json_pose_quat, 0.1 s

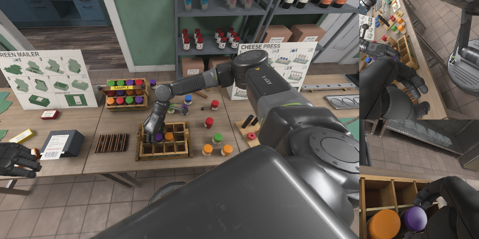R 360 -72 881, -1 2 -100, -50 87 2, 44, tips 15 16 125, 24 75 126, 6 76 126, -10 42 57, -22 41 51. L 334 320 1047, 0 -1 -100, 33 94 -1, 10, tips 15 -34 125, 24 -60 125, 6 -59 125, -10 -40 66, -21 -39 59. Base. Head -27 56. Camera 56 -31 1458, 50 -26 -83, -45 -89 0
{"right": {"position": [0.360, -0.072, 0.881], "rotation": [0.003, 0.259, -0.966, -0.011], "gripper": 0.044, "thumb": [0.015, 0.016, 0.125], "index": [0.024, 0.075, 0.126], "middle": [0.006, 0.076, 0.126], "ring": [-0.010, 0.042, 0.057], "little": [-0.022, 0.041, 0.051]}, "left": {"position": [0.334, 0.320, 1.047], "rotation": [0.001, -0.169, -0.986, 0.003], "gripper": 0.010, "thumb": [0.015, -0.034, 0.125], "index": [0.024, -0.060, 0.125], "middle": [0.006, -0.059, 0.125], "ring": [-0.010, -0.040, 0.066], "little": [-0.021, -0.039, 0.059]}, "base": [0.000, 0.000, 0.000], "head": [-0.472, 0.977]}

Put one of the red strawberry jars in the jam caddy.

{"right": {"gripper": 0.048, "index": [0.024, 0.078, 0.126], "middle": [0.006, 0.078, 0.126], "ring": [-0.010, 0.042, 0.060], "little": [-0.021, 0.040, 0.054]}, "left": {"thumb": [0.015, -0.035, 0.125]}}
